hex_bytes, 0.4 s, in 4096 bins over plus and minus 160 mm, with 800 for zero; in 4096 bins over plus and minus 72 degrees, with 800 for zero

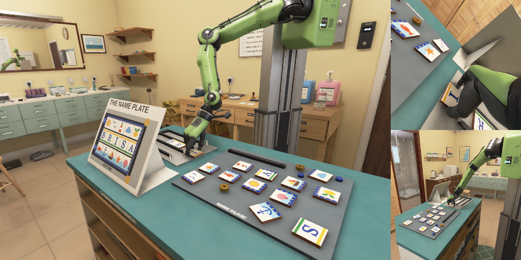R -18 346 764, -14 98 12, -67 0 -74, 33, tips 15 14 124, 14 79 125, 7 43 68, -10 41 59. Base. Camera 367, -1 32 95, 100 3 0

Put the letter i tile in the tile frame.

80A85969E7FB7E47B8D0C7F580F7FC8008008008008007E380080E7E5800800800
